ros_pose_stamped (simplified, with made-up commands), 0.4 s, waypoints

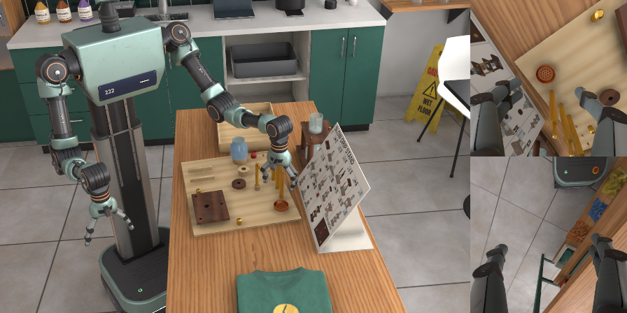R 457 -275 116, 0 0 -100, 0 100 0, 126, tips 0 -75 146, 12 74 147, -12 74 147. L 594 332 130, 0 0 -100, -86 -52 0, 83, tips 0 51 146, 12 -50 147, -12 -50 147. Base. Camera 1753 -603 1230, -70 45 -55, 56 82 -4
right_pose: {position: {x: 0.4575, y: -0.2750, z: 0.1160}, orientation: {x: 0.000, y: -1.000, z: 0.000, w: 0.001}}
right_gripper: {position: 0.1261}
right_thumb: {thumb_x: 0.0000, thumb_y: -0.0749, thumb_z: 0.1456}
right_index: {index_x: 0.0115, index_y: 0.0736, index_z: 0.1467}
right_middle: {middle_x: -0.0115, middle_y: 0.0736, middle_z: 0.1467}
left_pose: {position: {x: 0.5944, y: 0.3320, z: 0.1304}, orientation: {x: 0.871, y: -0.492, z: 0.001, w: 0.001}}
left_gripper: {position: 0.0833}
left_thumb: {thumb_x: 0.0000, thumb_y: 0.0507, thumb_z: 0.1458}
left_index: {index_x: 0.0115, index_y: -0.0498, index_z: 0.1470}
left_middle: {middle_x: -0.0115, middle_y: -0.0496, middle_z: 0.1469}
base: {forward: 0.0000, left: 0.0000, turn_left: 0.000}

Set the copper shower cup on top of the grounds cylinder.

right_pose: {position: {x: 0.4575, y: -0.2749, z: 0.1161}, orientation: {x: 0.000, y: -1.000, z: 0.000, w: 0.001}}
left_pose: {position: {x: 0.6005, y: 0.3401, z: 0.0499}, orientation: {x: 0.872, y: -0.490, z: 0.001, w: 0.000}}
left_gripper: {position: 0.0838}
left_thumb: {thumb_x: 0.0000, thumb_y: 0.0510, thumb_z: 0.1458}
left_index: {index_x: 0.0115, index_y: -0.0501, index_z: 0.1470}
left_middle: {middle_x: -0.0115, middle_y: -0.0499, middle_z: 0.1469}
base: {forward: 0.0001, left: 0.0001, turn_left: 0.000}
